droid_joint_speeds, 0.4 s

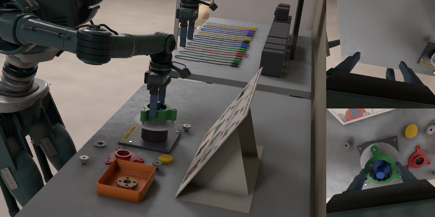R joints 91 20 -98 93 -89 82 -107, 450 -35 932, -1 0 -100, 1 -100 0, 81. L joints 112 66 -102 101 -80 97 -145, 440 352 1062, 0 0 -100, 0 -100 0, 110. Torso joints 406. Base. Camera 841 -1533 1540, -22 90 -37, 96 27 8

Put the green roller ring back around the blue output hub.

[-0.05, -0.01, -0.03, -0.02, -0.05, -0.05, 0.00, 0.34, 0.00, 0.00, 0.00, 0.00, 0.00, 0.00, 0.00, 0.00, 0.000, 0.000, 0.000, 0.000]
